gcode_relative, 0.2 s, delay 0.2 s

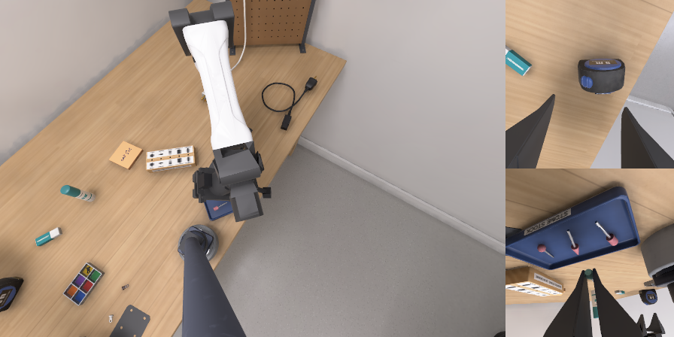R 16 -137 57, 55 30 -78, -51 86 -3, 8. L 398 295 113, 0 1 -100, 1 100 1, 75. Camera -136 -51 619, 15 -33 -93, -91 -42 0

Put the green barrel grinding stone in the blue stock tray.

T1 G91 G1 X-0.3 Y0.2 Z-1.1 A0.0 B-0.1 C-0.2 S5.0
